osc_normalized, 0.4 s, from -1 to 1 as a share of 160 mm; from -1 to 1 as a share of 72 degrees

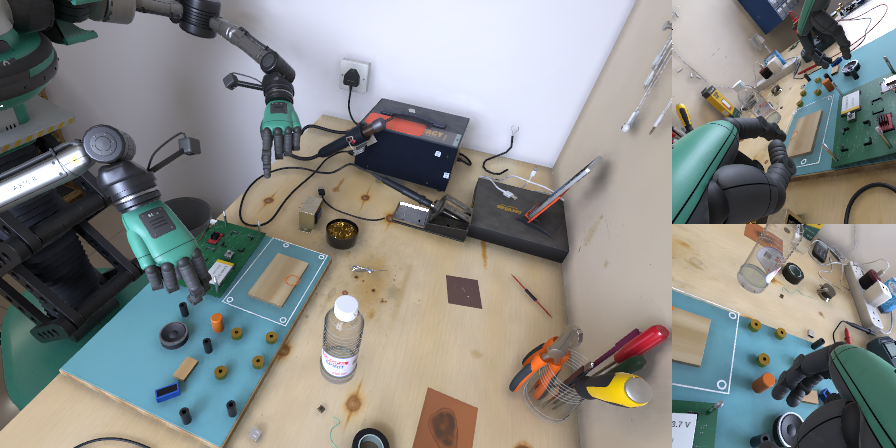R 581 -108 85, -1 0 -100, 94 -34 0, 37, tips 15 22 124, 24 73 125, 6 76 125, -10 40 66, -21 40 60. L 550 206 113, 19 -30 -93, -49 80 -35, 0, tips 32 -78 95, 29 -110 121, 6 -41 64, -10 -37 59, -22 -37 54. Base. Camera 926 -399 558, -27 72 -64, 91 41 7

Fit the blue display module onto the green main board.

[0.244, -0.513, 0.001, 0.002, 0.000, -0.186, 0.37, 0.000, 0.016, -0.003, 0.000, -0.013, 0.000, 0.000, -0.008, -0.003, 0.000, 0.000, 0.000, 0.000, 0.000, 0.000, 0.000, 0.000, 0.000, 0.000, 0.000, 0.000, 1.00, 0.000, 0.000, 0.000, 0.000, 0.000, 0.000, 0.000, 0.000, 0.000, 0.000, 0.000, 0.000, 0.000, 0.000, 0.000, 0.000, 0.000, 0.000]
